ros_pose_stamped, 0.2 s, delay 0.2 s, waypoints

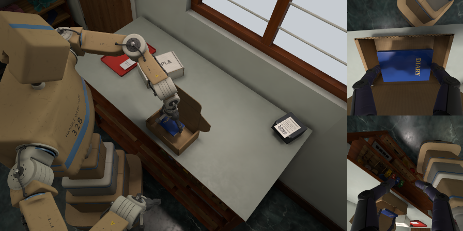R 343 -287 147, 14 31 -94, -99 0 -15, 45, tips 0 -31 146, 0 31 146. L 455 92 112, 3 4 -100, -69 72 0, 109, tips 0 64 147, 0 -61 147. Base. Camera 414 -541 1227, 4 52 -85, 100 -4 2
right_pose: {position: {x: 0.3432, y: -0.2872, z: 0.1468}, orientation: {x: -0.704, y: 0.688, z: 0.061, w: 0.163}}
right_gripper: {position: 0.0450}
right_thumb: {thumb_x: 0.0000, thumb_y: -0.0310, thumb_z: 0.1460}
right_index: {index_x: 0.0000, index_y: 0.0305, index_z: 0.1464}
left_pose: {position: {x: 0.4545, y: 0.0923, z: 0.1119}, orientation: {x: -0.371, y: 0.928, z: 0.011, w: 0.023}}
left_gripper: {position: 0.1088}
left_thumb: {thumb_x: 0.0000, thumb_y: 0.0642, thumb_z: 0.1468}
left_index: {index_x: 0.0000, index_y: -0.0612, index_z: 0.1473}
base: {forward: 0.0000, left: 0.0000, turn_left: 0.000}

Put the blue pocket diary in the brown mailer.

right_pose: {position: {x: 0.3434, y: -0.2872, z: 0.1468}, orientation: {x: -0.705, y: 0.688, z: 0.061, w: 0.163}}
right_gripper: {position: 0.0452}
right_thumb: {thumb_x: 0.0000, thumb_y: -0.0312, thumb_z: 0.1457}
right_index: {index_x: 0.0000, index_y: 0.0306, index_z: 0.1463}
left_pose: {position: {x: 0.4547, y: 0.0925, z: 0.0746}, orientation: {x: -0.371, y: 0.928, z: 0.011, w: 0.023}}
left_gripper: {position: 0.0947}
left_thumb: {thumb_x: 0.0000, thumb_y: 0.0438, thumb_z: 0.1488}
left_index: {index_x: 0.0000, index_y: -0.0321, index_z: 0.1487}
base: {forward: -0.0002, left: 0.0005, turn_left: -0.001}
